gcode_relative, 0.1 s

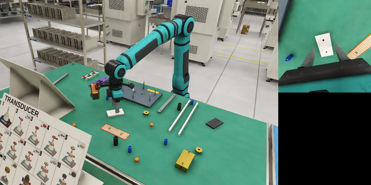R 590 -384 841, 0 0 -100, 87 49 0, 63. Camera 1453 -149 1460, -86 -11 -50, -16 99 6

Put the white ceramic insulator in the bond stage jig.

G91 G1 X-0.3 Y-0.1 Z-4.6
